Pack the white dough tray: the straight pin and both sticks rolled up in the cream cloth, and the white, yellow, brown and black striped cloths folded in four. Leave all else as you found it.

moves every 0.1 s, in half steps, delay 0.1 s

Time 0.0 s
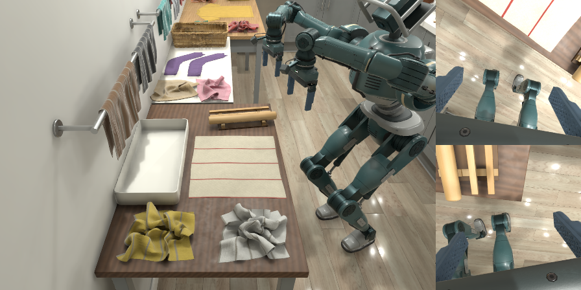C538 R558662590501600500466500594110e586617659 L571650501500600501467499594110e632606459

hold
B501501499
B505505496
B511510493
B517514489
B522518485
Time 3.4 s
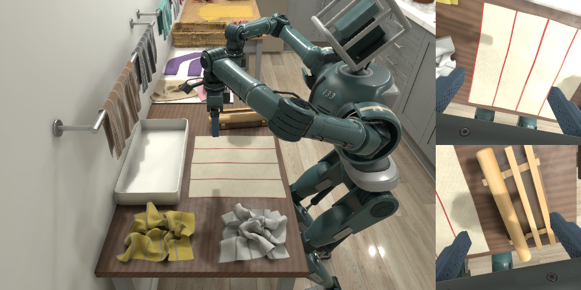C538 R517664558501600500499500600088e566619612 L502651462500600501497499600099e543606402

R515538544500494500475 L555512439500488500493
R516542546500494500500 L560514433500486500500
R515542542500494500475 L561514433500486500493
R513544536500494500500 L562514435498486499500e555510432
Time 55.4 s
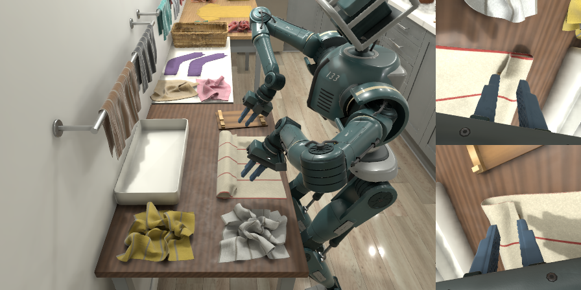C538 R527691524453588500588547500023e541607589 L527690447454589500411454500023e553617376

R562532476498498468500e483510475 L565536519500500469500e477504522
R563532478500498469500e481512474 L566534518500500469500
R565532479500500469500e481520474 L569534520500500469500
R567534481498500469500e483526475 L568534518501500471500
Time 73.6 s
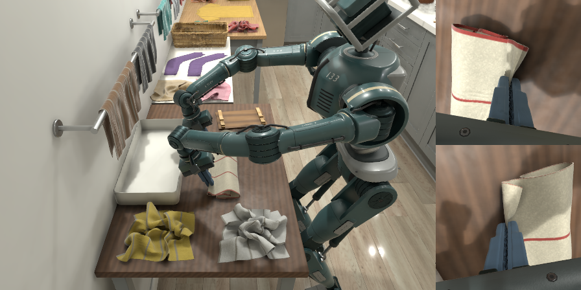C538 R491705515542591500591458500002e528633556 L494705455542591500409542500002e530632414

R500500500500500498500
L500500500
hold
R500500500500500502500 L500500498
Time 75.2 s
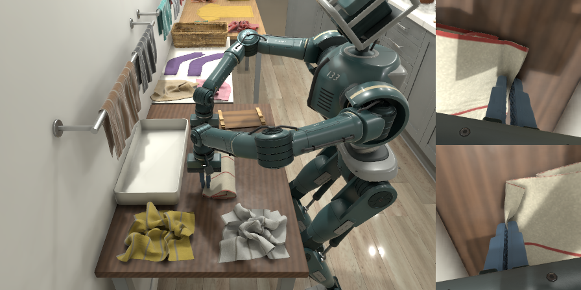C538 R486708515500600500600500500011e530622569 L489707455500600500400500500016e534624401

L490500501
hold
R496500499 L494500500
R489500499 L487500499
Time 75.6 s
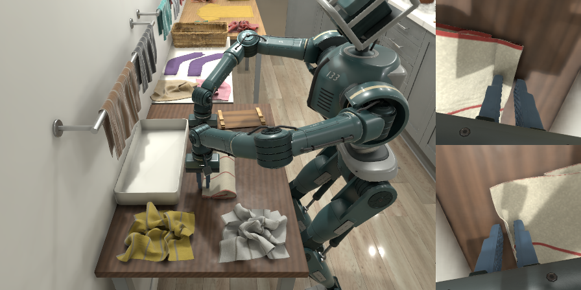C538 R485708515500600500600500500016e530622568 L487707455500600500400500500016e534625402

R484500500 L479502499
R482500501 L475500500
R480500501 L471500501
R478500502 L471498501
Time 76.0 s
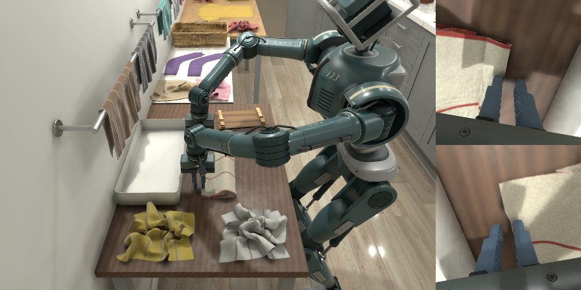C538 R481708515500600500600500500016e529624566 L482707455500600500400500500016e533626405

R480494501 L475494500
R483486498 L479488499
R491478498 L487480499
R496472499500500500506 L494474500500500500505
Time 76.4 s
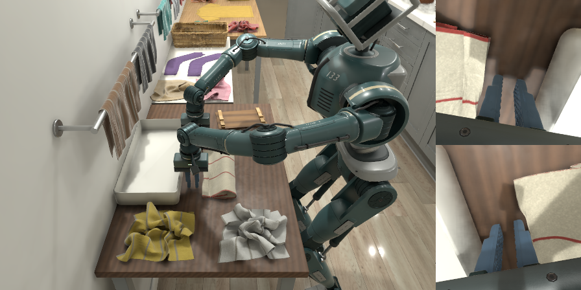C538 R477705515500600500600500500016e529624564 L478705455500600500400500500016e532626408

R500470500 L500472498
R501472498 L503472495
R505474497 L505472495
R505474497500500500503 L505474495500500500504
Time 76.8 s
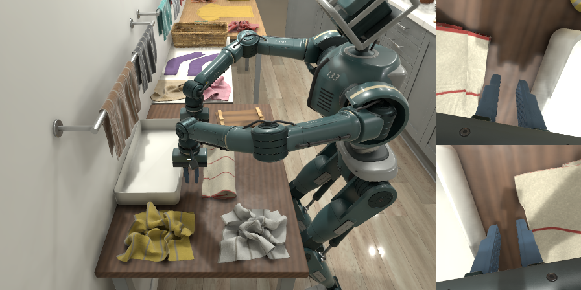C538 R478699515500600500600500500022e529620565 L478699454500600500400500500021e532623406

R505480497 L503480497
R503488497 L503488497
hold
R500498500 L501498498
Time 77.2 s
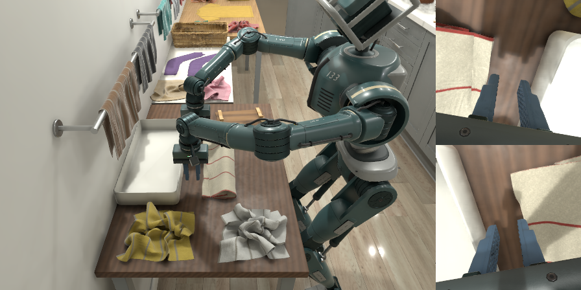C538 R478696514500600500600500500025e529618565 L479696453500600500400500500025e533621405

hold
L500500500
R502500500500500500510 L500500502500500500510
R510494499 L509494504
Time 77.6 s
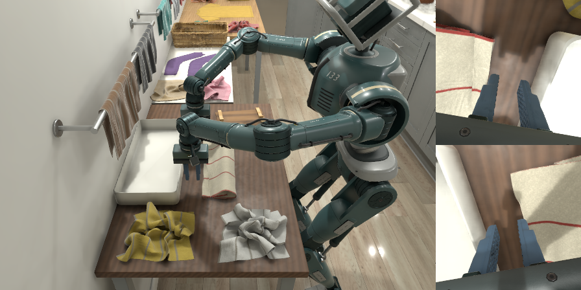C538 R479696514500600500600500500025e529618566 L479696453500600500400500500030e533621405

R521486501500500500531 L520486505500500500525
R533480502 L533480508
R543478499500500500540 L544478510500500500530
R549484500500500500540 L550484510
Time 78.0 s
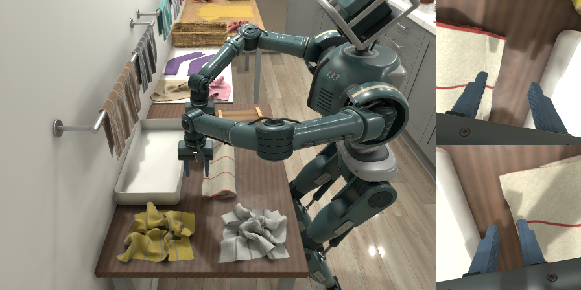C538 R485692514500600500600500500026e531615570 L485692455500600500400500500062e535618401

R551492499500500500540 L550490510500500500523
R551498499500500500540 L551498508e512482483
R553502499500500500540 L551502508500500500516e511486485
R553506499500500500540e511486518 L551506506
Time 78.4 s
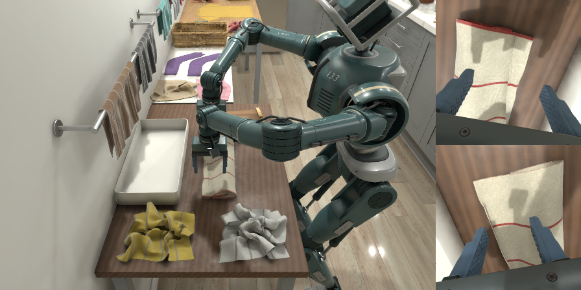C538 R496691514499600500600501500062e533612576 L496691457499600500400499500094e538615397

R551510499500500498537 L549510506500500500506
R539510498 L536512503
R525510500 L523510502
R511514501 L513514501
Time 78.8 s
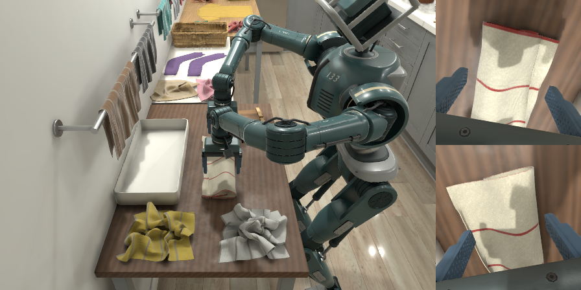C538 R505693514500600500600500500098e535610578 L504693457499600500400499500100e539615394

R504518501500500500500 L506518500
R502524500 L500524500
R502530500 L500530500
R500532500 L502532500
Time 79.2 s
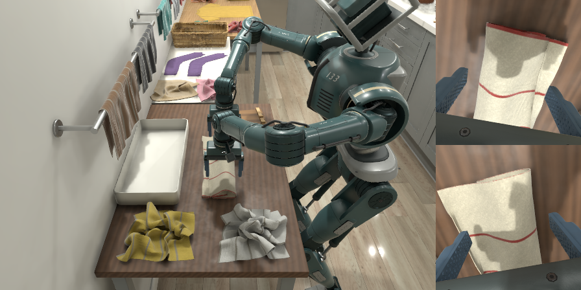C538 R506698514500600500600500500099e534613578 L505698458500600500400500500100e538618395

R500532500 L502532500
R502532500 L500532500
R502532500 L502532500
R502526500 L502526500
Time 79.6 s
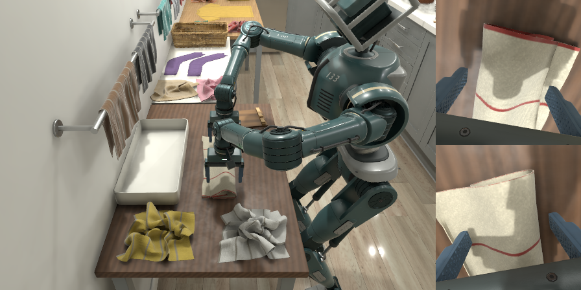C538 R506705514500600500600500500099e533617577 L505705457500600500400500500100e538621395

R502516500 L502516500
R500508500 L500508500
hold
hold
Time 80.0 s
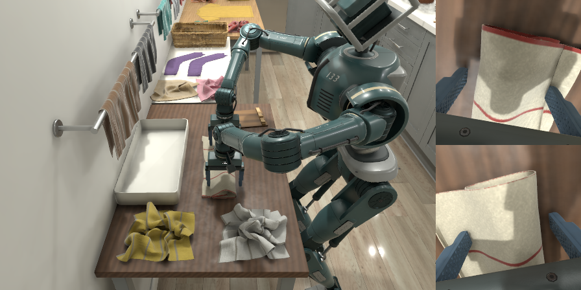C538 R506708514500600500600500500099e533618576 L506707457500600500400500500100e537623396

hold
R500498500500500500493 L500498500500500500493
hold
L500498500500500500496
hold
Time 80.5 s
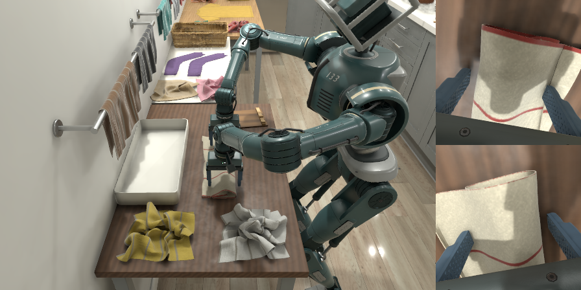C538 R506707514500600500600500500092e533618576 L506707457500600500400500500089e537622396

R500500500500500500493 L500500500500500500493
hold
R500500500500500500495 L500500500500500500497
hold
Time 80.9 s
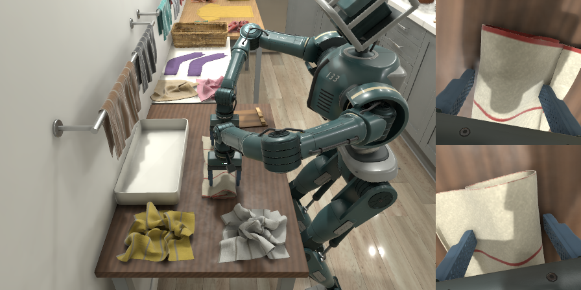C538 R506707514500600500600500500081e533618576 L506707457500600500400500500079e537622396

hold
hold
R500500500500500500493 L500500500500500500493
hold
R500500500500500500496 L500500500500500500497
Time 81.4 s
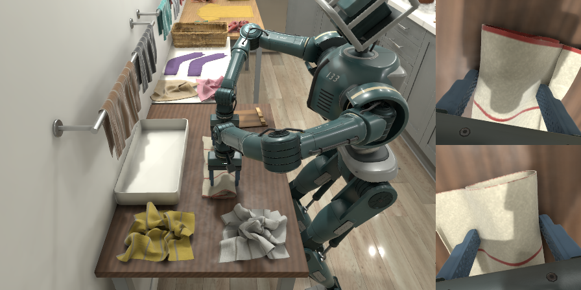C538 R506707514500600500600500500073e533618576 L506707457500600500400500500072e537622396

hold
hold
hold
R500500500500500500493 L500500500500500500493
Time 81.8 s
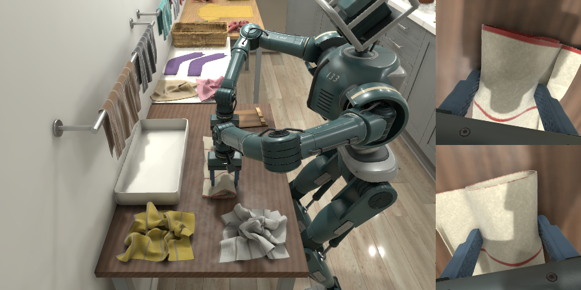C538 R506707514500600500600500500069e533618576 L506707457500600500400500500069e537622396

hold
R500500500500500500497 L500500500500500500497
hold
R500500500500500500493 L500500500500500500493
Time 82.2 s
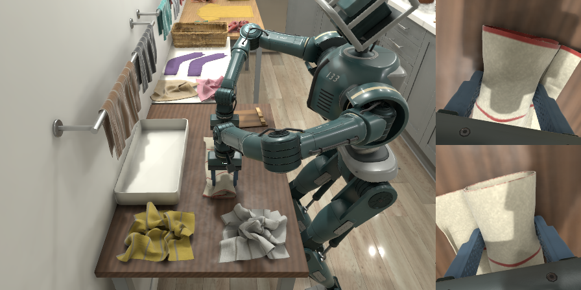C538 R506707514500600500600500500062e533618576 L506707457499600500400499500062e537622396

hold
R500500500500500500497
L500500500500500500497
hold
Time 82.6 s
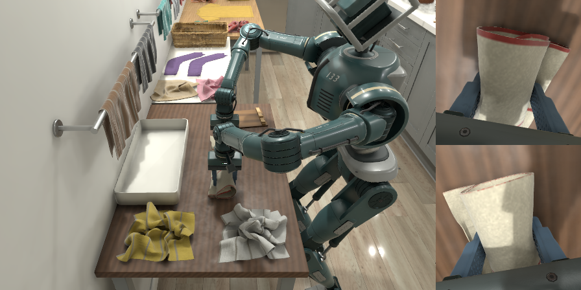C538 R506707514500600500600500500052e533618576 L506707457499600500400499500052e537622396

hold
hold
hold
hold
